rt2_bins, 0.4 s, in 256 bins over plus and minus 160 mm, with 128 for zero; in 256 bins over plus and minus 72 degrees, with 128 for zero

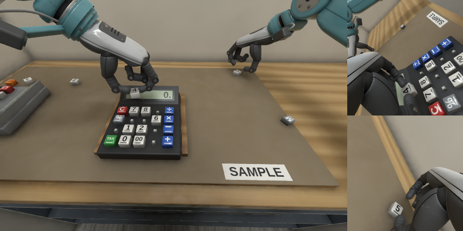R 741 -123 894, 0 0 -100, 72 69 0, 21, tips 16 22 107, 17 72 108, 7 44 74. L 485 147 941, 1 0 -100, -34 94 0, 7, tips 18 -31 107, 18 -61 108, 7 -44 64. Base. Head 11 47. Camera 258 15 1131, 67 13 -73, 19 -98 0

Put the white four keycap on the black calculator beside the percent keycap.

0 128 128 128 128 128 128 199 128 128 128 128 128 128 128 128 128 97 126 122 127 128 114 255 128 128 128 128 128 128 128 128 128 128 128 128 128 128
